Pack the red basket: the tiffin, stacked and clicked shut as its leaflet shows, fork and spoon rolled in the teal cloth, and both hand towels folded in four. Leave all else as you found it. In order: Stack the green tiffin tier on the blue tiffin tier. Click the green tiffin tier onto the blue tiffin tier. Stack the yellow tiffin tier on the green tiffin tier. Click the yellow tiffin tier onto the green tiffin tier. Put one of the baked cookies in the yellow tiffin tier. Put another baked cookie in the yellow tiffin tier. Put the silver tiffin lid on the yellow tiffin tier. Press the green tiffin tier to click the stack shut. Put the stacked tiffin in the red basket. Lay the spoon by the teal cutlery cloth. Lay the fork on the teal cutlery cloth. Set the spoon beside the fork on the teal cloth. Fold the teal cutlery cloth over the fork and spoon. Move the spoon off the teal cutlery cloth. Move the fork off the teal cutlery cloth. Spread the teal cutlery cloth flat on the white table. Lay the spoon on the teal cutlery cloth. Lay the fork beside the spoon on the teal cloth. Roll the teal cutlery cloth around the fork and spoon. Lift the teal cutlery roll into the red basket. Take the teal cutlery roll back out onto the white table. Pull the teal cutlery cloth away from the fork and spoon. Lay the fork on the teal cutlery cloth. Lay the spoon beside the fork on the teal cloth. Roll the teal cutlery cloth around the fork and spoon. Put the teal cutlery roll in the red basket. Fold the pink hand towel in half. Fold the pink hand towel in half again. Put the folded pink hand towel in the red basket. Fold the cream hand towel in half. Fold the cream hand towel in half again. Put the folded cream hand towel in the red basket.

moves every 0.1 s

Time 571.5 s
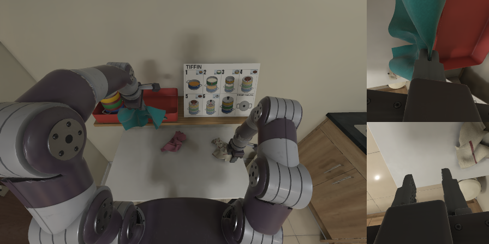C548 R570682345501600500498500600040e563563314 L456603362499592540499460592003e455534273 E500548

L518519466492500499500
L520521467492500499500
L520523470492500500500
L518523473493500500500
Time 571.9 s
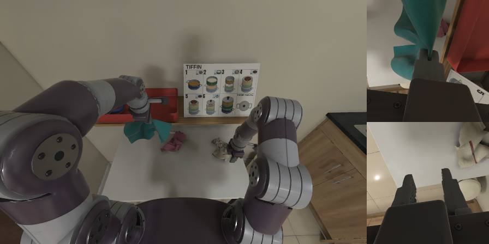C548 R570682345501600500498500600040e563563314 L463610351499595531498469595003e456534269 E500548

L518526476494501499500
L517527479495501499500
L517528480495500500500
L517530481495500500500
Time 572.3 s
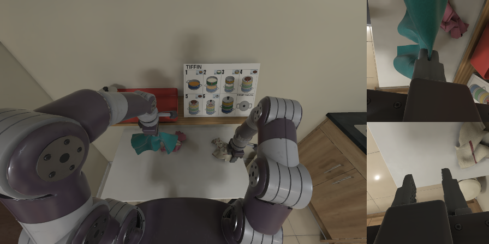C548 R570682345501600500498500600040e563563314 L472624342499597523499477597003e458534270 E500548

L517532482495500499500
L517534483496500499500
L517535484496500499500
L517536484496500500500
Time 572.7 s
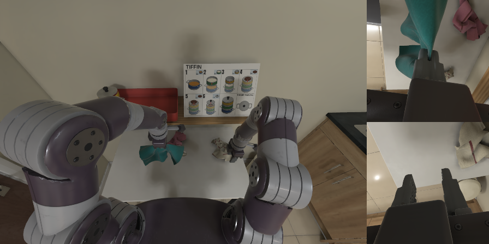C548 R570682345501600500498500600040e563563314 L479639335500599516498484599003e461537276 E500548

L516535485496500499500
L516535485496500499500
L515534485496500499500
L515533484496500499500
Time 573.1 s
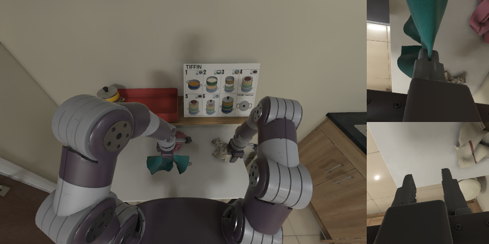C548 R570682345501600500498500600040e563563314 L485652330499599511499489599003e467541285 E500548

L515533484496500499500
L516534485
L516535485498500499500
L516535485498500499500
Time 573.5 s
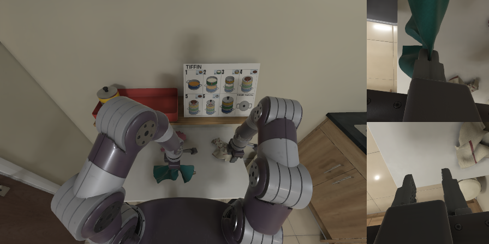C548 R570682345501600500498500600040e562563314 L492667325500600507498493600003e475549293 E500548

L515534485497500499500
L514533486497501499500
L512531487
L510529488498500500500
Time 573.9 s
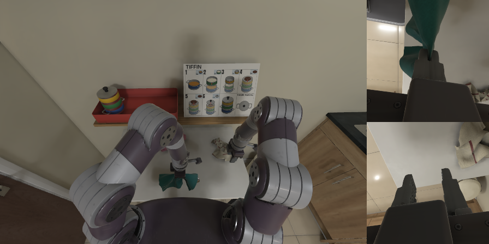C548 R570682345501600500498500600040e562563314 L498681319500600503499497600003e485559299 E500548

Re500500499 L507525489e518520513
L505522491499500499500e515518511
L504519492499500499500
L503517493
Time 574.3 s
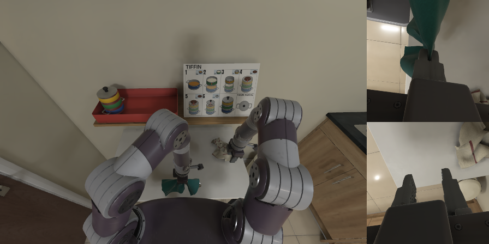C548 R570682345501600500498500600040e562563313 L501692315500600500499500600003e491567303 E500548

L501512494
L500508496
hold
hold
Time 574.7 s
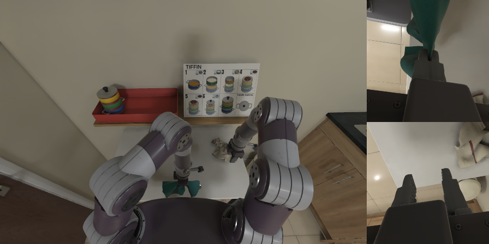C548 R570682345500600500498500600040e562563313 L502696314500600500499500600003e493570304 E500548

hold
hold
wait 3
L499500499
L499503499
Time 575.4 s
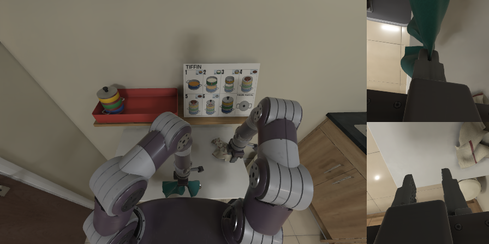C548 R570682345500600500498500600040e562563313 L502696314500600500499500600003e493570304 E500548

L499507499
Re500500501 L498512499e500513502
Re500500502 L498516500e499517502
L498517501
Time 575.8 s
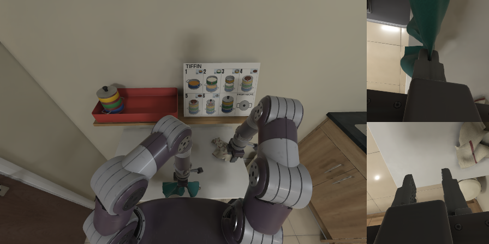C548 R570681345501600500498500600040e562562313 L501700314500600500499500600003e494574305 E500548

L499517502
L499518505
L499519509
L499519513
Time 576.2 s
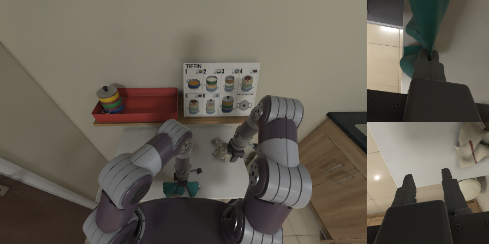C548 R570681345501600500498500600040e562562314 L501708317500600500499500600003e495582309 E500548

L499518515
L499517516
L499516515
L499516515
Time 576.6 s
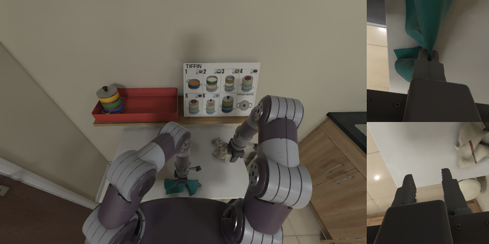C548 R570681344501600500498500600040e562562313 L501717325500600500499500600003e494590314 E500548

L499516516
L500516516
L499515515
L499514515
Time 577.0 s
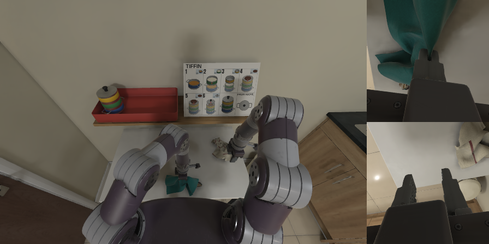C548 R570681344501600500498500600040e562562313 L501724332500600500499500600003e493598318 E500548

L499513515
L499512514
L499511513
L499510511
